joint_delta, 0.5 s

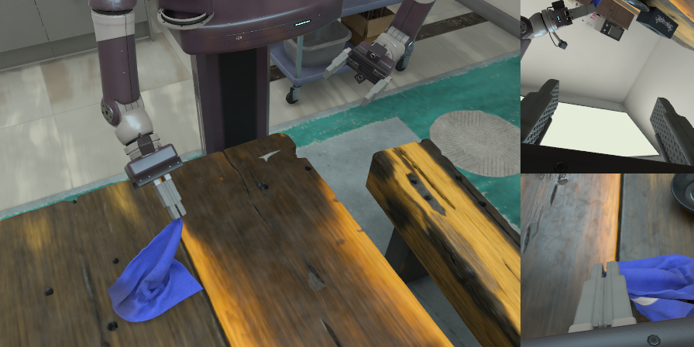R joints 42 23 64 80 115 42 16, 464 -369 163, 74 15 -66, 20 -98 0, 3. L joints 22 39 49 107 -86 -87 1, 362 69 257, 42 -91 -7, 87 42 -27, 94. Torso joints 784. Camera 1054 -474 865, -63 30 -72, 43 90 0

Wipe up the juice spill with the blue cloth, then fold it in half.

R446307509674517479523497 L499499500500502501500500
